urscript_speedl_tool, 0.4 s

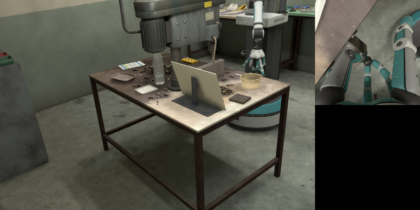R 640 715 1989, 0 100 0, 91 0 42, 20, tips 0 -16 145, 103 -33 138, 10 16 146, -11 16 146, -102 -33 139. Base. Camera 728, -4 42 91, 100 9 0

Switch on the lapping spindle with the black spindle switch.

speedl(in_tool([0.024, -0.075, 0.000, 0.00, 0.00, 0.00]), a=5)
rq_move(248)
set_thumb([0.000, 0.015, -0.011])
set_index([-0.004, 0.002, 0.006])
set_middle([-0.013, -0.015, -0.016])
set_ring([0.010, -0.019, -0.015])
set_little([0.008, 0.002, 0.004])
set_base([0.000, 0.000, 0.000])
